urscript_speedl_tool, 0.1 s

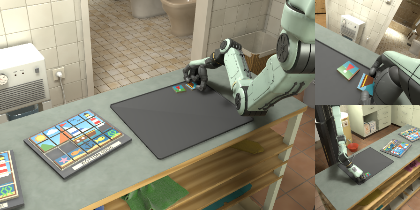R 191 882 1437, -19 97 -15, -58 1 81, 30, tips 22 22 128, 22 90 130, 8 53 89, -14 49 79. Base. Camera 891, 2 57 82, 100 -4 0

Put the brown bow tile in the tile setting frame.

speedl(in_tool([0.008, 0.009, 0.004, 0.00, 0.00, 0.00]), a=5)
rq_move(195)
set_thumb([-0.002, 0.039, 0.000])
set_index([0.005, -0.040, 0.001])
set_middle([0.000, 0.000, 0.000])
set_ring([0.000, 0.000, 0.000])
set_base([0.000, 0.000, 0.00])
